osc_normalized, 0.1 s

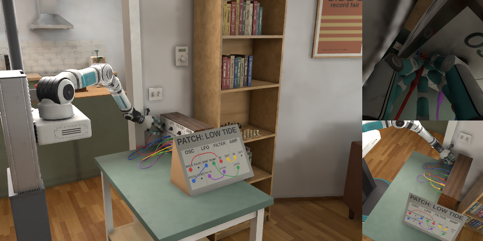R 737 446 132, 82 -1 -57, -18 -95 -25, 18, tips 0 -16 147, 15 -5 147, 9 13 147, -11 16 148, -19 -5 148. Base. Camera -114 -1311 735, 48 83 -27, 86 -50 -1

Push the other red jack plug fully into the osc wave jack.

[0.011, 0.003, 0.001, 0.000, 0.000, 0.000, 0.75, 0.000, 0.000, 0.000, 0.000, 0.000, 0.000, 0.000, 0.000, 0.000, 0.008, -0.005, -0.005, 0.000, 0.000, -0.006, 0.000, 0.000, 0.000]
